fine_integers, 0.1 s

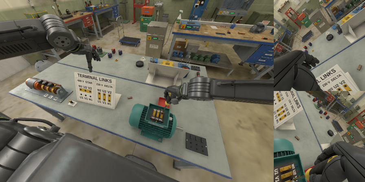R 447 -40 396, -3 -1 -100, 80 60 -3, 21, tips 13 21 104, 18 52 104, 4 56 104, -11 49 101, -23 52 92. L 443 370 528, 0 0 -100, -98 -21 0, 81, tips 13 10 103, 18 -89 104, 3 -90 105, -11 -90 102, -24 -88 86. Base. Camera 125 27 803, 61 21 -76, 33 -94 0
44664,-4026,39638,-13980,-27911,403,2080,1324,2077,10406,1774,5224,10430,444,5609,10411,-1104,4900,10126,-2283,5195,9183,44254,37015,52779,24419,-19749,-11,8060,1261,1037,10329,1774,-8903,10426,337,-8953,10525,-1054,-9010,10210,-2366,-8787,8575,0,0,0

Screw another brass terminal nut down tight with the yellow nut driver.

45117,-3981,39476,-21469,-22696,180,615,1463,4782,9401,1701,4150,10015,477,4338,9937,-1057,4829,10129,-2283,5279,9185,44336,36923,52767,24416,-19750,-6,8060,1261,1037,10329,1775,-8903,10426,337,-8953,10525,-1056,-9010,10210,-2368,-8786,8575,-12,-7,0
